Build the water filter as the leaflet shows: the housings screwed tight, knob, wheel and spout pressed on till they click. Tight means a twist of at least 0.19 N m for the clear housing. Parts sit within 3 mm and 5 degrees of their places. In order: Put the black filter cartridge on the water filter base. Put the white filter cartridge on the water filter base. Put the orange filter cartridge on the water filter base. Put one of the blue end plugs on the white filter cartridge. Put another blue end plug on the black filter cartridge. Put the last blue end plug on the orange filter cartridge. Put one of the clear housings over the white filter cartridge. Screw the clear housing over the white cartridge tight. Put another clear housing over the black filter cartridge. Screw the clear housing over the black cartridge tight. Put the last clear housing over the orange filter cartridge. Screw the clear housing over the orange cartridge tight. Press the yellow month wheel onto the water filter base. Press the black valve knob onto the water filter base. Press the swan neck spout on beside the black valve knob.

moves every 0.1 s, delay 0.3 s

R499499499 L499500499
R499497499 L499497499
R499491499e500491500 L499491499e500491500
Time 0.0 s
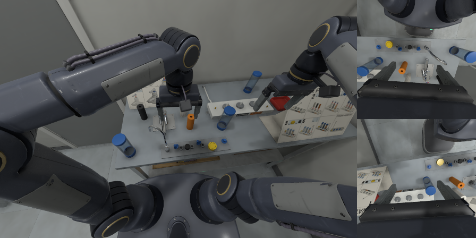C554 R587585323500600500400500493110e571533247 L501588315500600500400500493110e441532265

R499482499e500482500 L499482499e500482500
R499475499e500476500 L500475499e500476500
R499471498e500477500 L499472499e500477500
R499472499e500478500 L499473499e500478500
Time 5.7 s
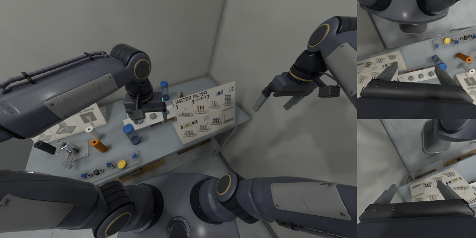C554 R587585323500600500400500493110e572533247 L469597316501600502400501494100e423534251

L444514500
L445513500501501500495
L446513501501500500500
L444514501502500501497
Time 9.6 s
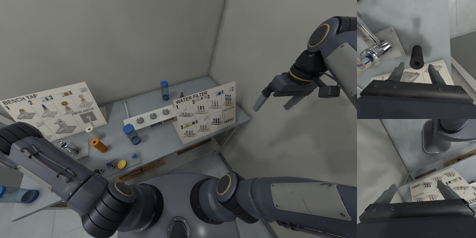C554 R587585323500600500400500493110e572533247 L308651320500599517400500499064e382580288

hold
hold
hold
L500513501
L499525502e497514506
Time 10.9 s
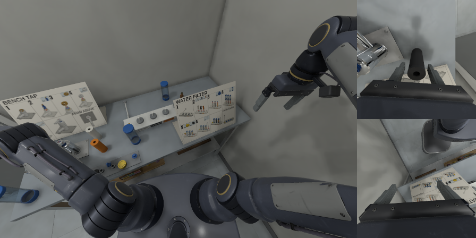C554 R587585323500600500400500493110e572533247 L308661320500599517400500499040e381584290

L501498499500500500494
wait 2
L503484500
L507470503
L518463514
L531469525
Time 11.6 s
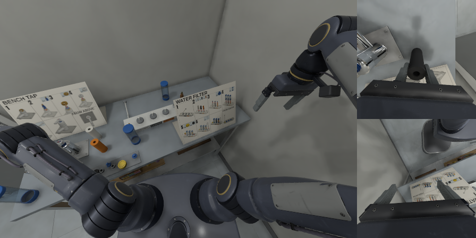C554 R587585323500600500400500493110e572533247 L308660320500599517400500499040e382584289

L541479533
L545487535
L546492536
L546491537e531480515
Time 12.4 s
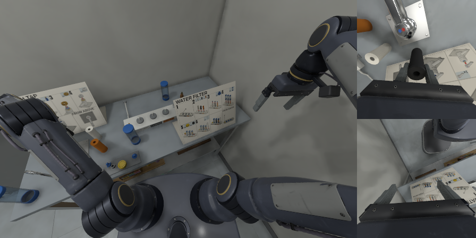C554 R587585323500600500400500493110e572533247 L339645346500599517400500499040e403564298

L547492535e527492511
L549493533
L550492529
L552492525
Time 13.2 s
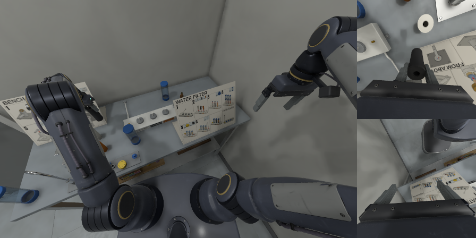C554 R587585323500600500400500493110e572533246 L376640370500599517400500499040e425555305

L558492509e532489496
L557492506e530490494
L559492504e530491493
L557493504e529493493
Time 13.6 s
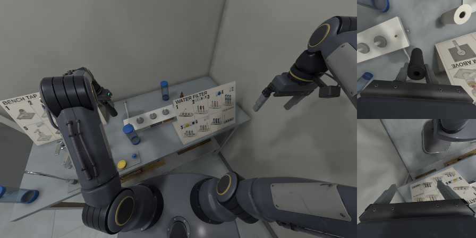C554 R587585323500600500400500493110e571533246 L399637376500599517400500499040e438551304

L558493504e529494494
L558493504e529496495
L558492504
L557493504
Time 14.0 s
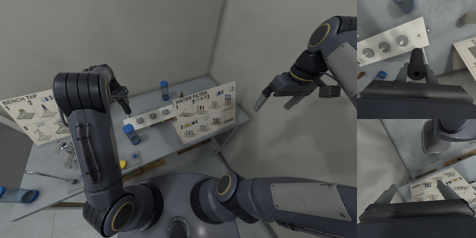C554 R587585323500600500400500493110e571533246 L423634378499599517400500499040e450547301

L554496504
L550500504
L533508502
L515514500
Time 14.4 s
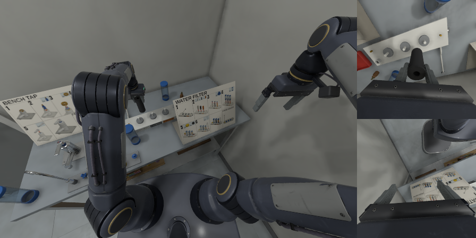C554 R587585323500600500400500493110e571533247 L449632381500599517400500499040e461547298

L501513499
L498508499
L499503499
hold
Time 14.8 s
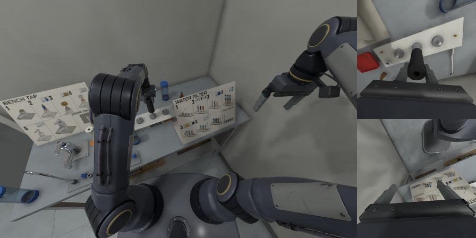C554 R587585323500600500400500493110e571533246 L455637381500599517400500499040e466549299

hold
L499499499
hold
hold
hold
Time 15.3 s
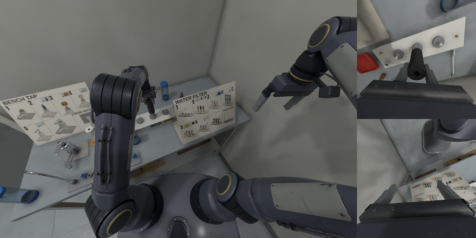C554 R587585323500600500400500493110e571533246 L455638381500599517400500499040e466549300

hold
L499499499
L498500499
hold
L498499498
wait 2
L500505500
L500510501
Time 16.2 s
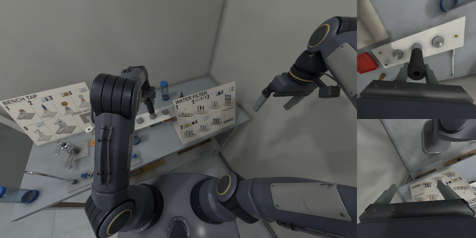C554 R587585323500600500400500493110e571533246 L455638381500599517400500499040e465549300

L500512500e505507506
L500510499
L500514498
L500518499
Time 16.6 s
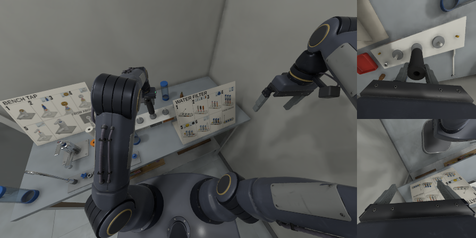C554 R587585323500600500400500493110e571533246 L455641382500599517400500499040e466550301

L499515499
L499510499
L499504499
hold
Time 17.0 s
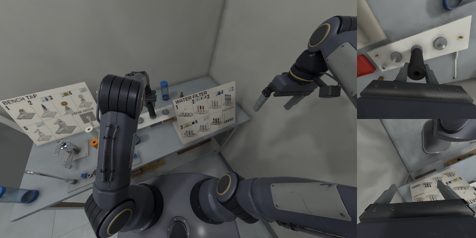C554 R587585323500600500400500493110e571533246 L455647382500599517400500499040e467552304

hold
L499500499500500500517
hold
hold
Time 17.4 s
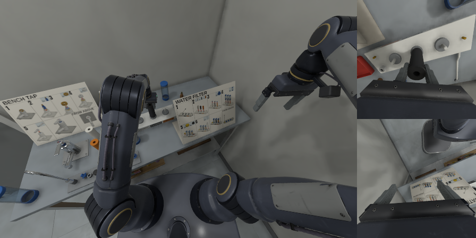C554 R587585323500600500400500493110e571533247 L455649382500599517400500499040e467553304

hold
hold
hold
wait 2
L500485499
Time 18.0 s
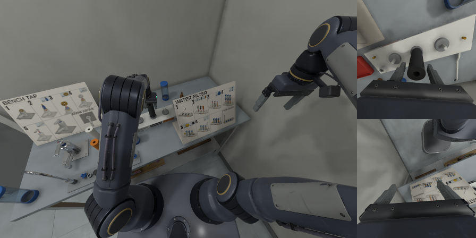C554 R587585323500600500400500493110e571533247 L455649382500599517400500499057e467553304

L498469498
L489457494500499500500
L477456489499499500500
L463469483498498499500
L452487478497497499500e479490491
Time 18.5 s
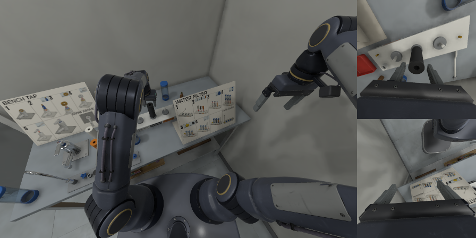C554 R587585323500600500400500493110e571533246 L454639381500599517400500499057e465549300

L446499476497497500500
L445503475497497500503
L447505476497497500500
L445506475497497500500
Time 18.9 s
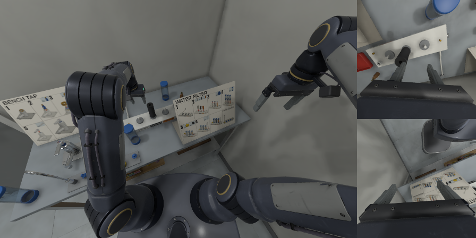C554 R587585323500600500400500493110e571533247 L436631373500599513400501495057e457544295

L447506475497497500500
L446506474497497499500e477501502
L447505475497497499500
L448505476497497500500
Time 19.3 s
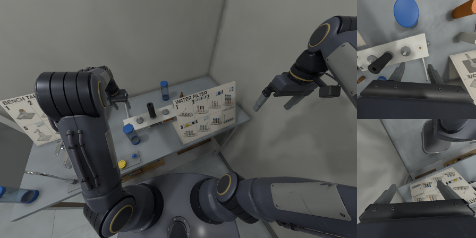C554 R587585323500600500400500493110e571533247 L414634364500600509400501491060e446543294

L448505476497497501500
L446505476497497500503
L447506476497497500500
L448508476497497500500
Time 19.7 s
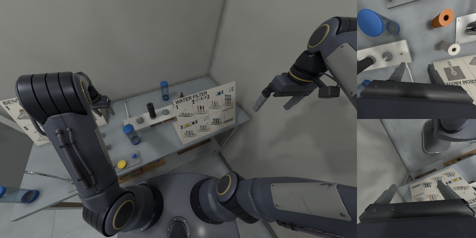C554 R587585323500600500400500493110e572533247 L393636354500600505401501487060e436544295

L456517479497497500500
L466527484e482518515
L481528491499499501500
L494522496
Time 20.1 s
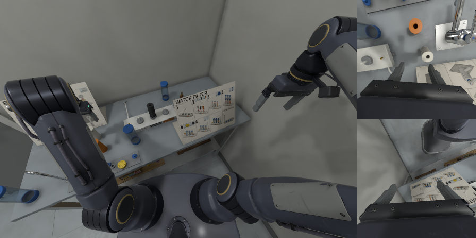C554 R587585323500600500400500493110e572533247 L372640345501600501402501483063e426549298

L500513499
L501508499
hold
L501501499
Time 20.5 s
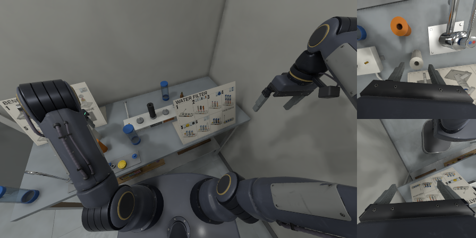C554 R587585323500600500400500493110e572533247 L367650343500600500402500482063e423554302

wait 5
L501499499
hold
hold
hold
L500513500
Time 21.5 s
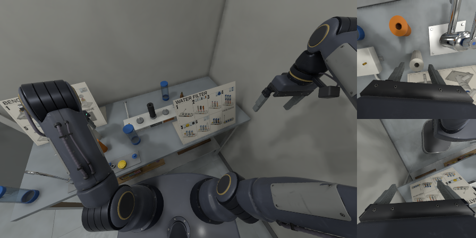C554 R587585323500600500400500493110e572533247 L367651343500600500402500482063e423554302

L500525500
L500528499
L500519499501500500472
L501511499
L500504499
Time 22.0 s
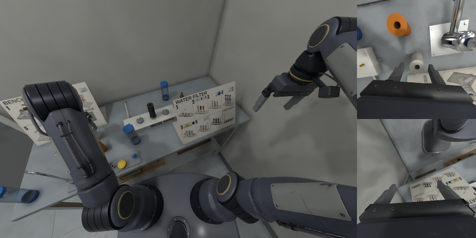C554 R587585323500600500400500493110e572533247 L367658343500600499402500482063e421557305

hold
hold
hold
L500499499500500500494
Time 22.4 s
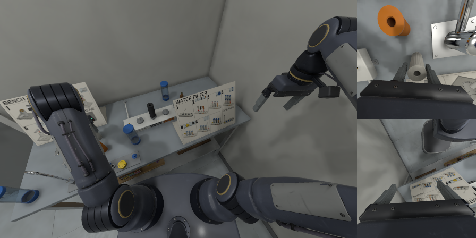C554 R587585323500600500400500493110e572533247 L367662343500600500402500482040e420559306

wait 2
L502486499
L505472501
L517464506
L530464512
R501500499 L541472516e529486495
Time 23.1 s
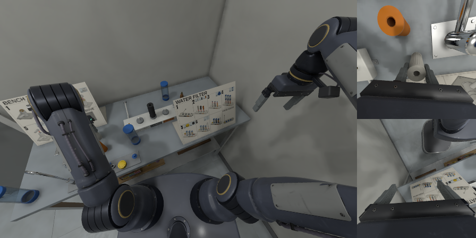C554 R587585323500600500400500493110e572533246 L368659343500600500402500482040e422556304

L547479519
L549486520
L548486520
L548486519
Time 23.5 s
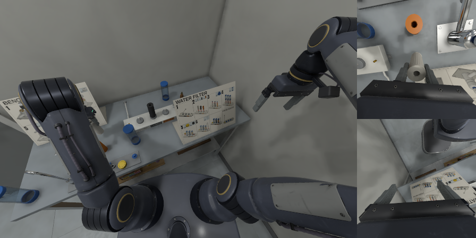C554 R587585323500600500400500493110e572533247 L380646349500600500402500482040e432550301

L549485520
L550485520
L549486520e527500502
L548486520
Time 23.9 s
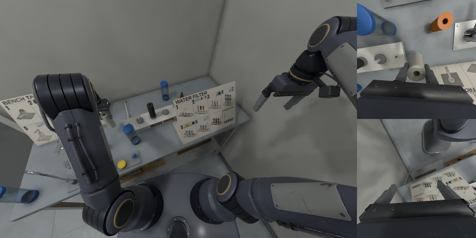C554 R587585323500600500400500493110e572533247 L400641357500600500402500482040e442547299

L547487520
L546491519
L539498515
L525506510
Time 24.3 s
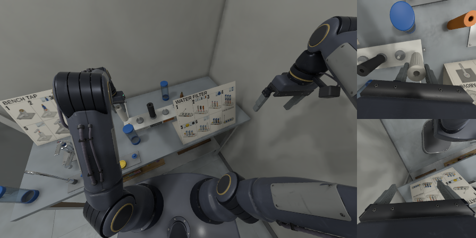C554 R587585323500600500400500493110e571533247 L420635366500600500402500482040e453547300

L510512503
L500511500
L498507499
hold
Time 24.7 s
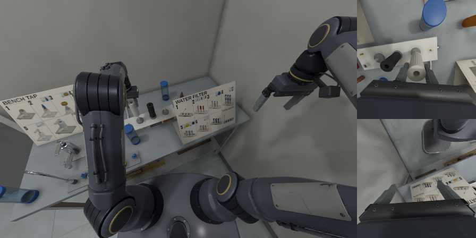C554 R587585323500600500400500493110e571533246 L434636371500600500402500482040e457549302

L500501498
hold
hold
hold
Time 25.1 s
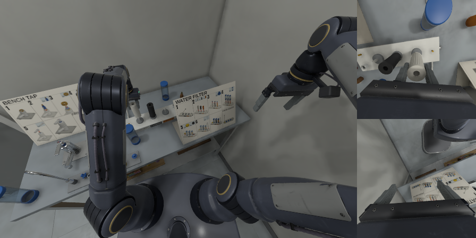C554 R587585323500600500400500493110e571533246 L434638371500600500402500482040e457549303

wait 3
L499499499
hold
hold
L499505499
L498510499
L499512499
L500512499
